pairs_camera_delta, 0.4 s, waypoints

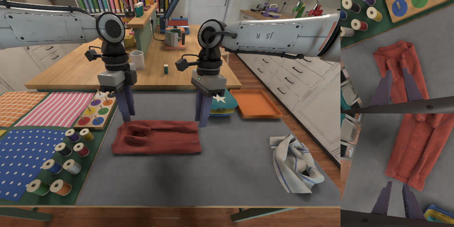R 108 25 450, 0 86 52, -21 -50 84, 28. L -147 6 454, 0 81 58, 19 -57 80, 28. Base. Head 0 46. Camera 1258, 0 -70 -72

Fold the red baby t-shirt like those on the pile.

R: position x=+5 y=+16 z=-13 rotation rx=+5.8 ry=-11.6 rz=-10.3 grip=+3 | L: position x=+40 y=-12 z=+13 rotation rx=+1.2 ry=+12.7 rz=+9.5 grip=+3 | head pan=+0.0 tilt=+0.1
